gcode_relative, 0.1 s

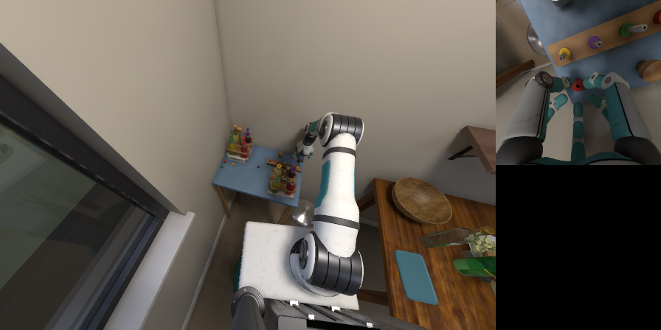R 696 -86 55, 0 1 -100, 99 10 0, 38, tips 0 -27 146, 25 -8 146, 16 22 146, -16 22 146, -26 -8 146. Base. Camera 14 194 945, 55 6 -83, 10 -99 0

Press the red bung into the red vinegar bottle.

G91 G1 X0.0 Y0.0 Z0.0 A0.0 B0.0 C0.0 S37.7
